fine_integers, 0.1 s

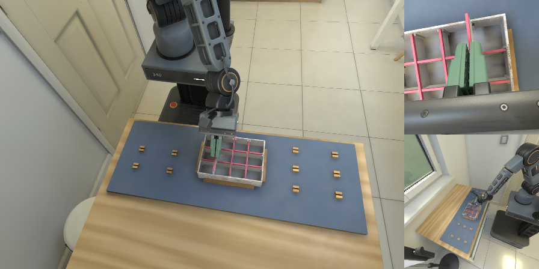R 499 254 84, 69 3 -72, 5 -100 0, 2. Base. Camera 809 346 684, -50 -20 -84, -23 97 -9
49887,25408,8400,-28945,-644,-11718,215,0,0,0

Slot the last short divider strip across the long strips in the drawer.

49757,25448,8209,-28712,-631,-12239,27,9,0,0
